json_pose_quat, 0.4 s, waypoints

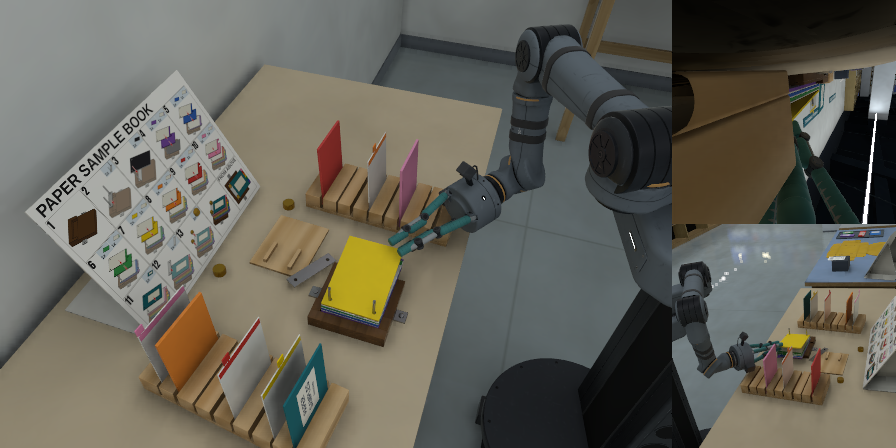R 490 19 74, 76 63 -16, -58 56 -59, 16. Base. Camera 514 709 832, 9 -69 -72, -99 -13 0
{"arm": {"position": [0.490, 0.019, 0.074], "rotation": [0.648, -0.469, 0.600, 0.014], "gripper": 0.016}, "base": [0.000, 0.000, 0.000]}

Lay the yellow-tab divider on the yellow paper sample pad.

{"arm": {"position": [0.465, -0.004, 0.100], "rotation": [0.643, -0.494, 0.586, 0.011], "gripper": 0.023}}
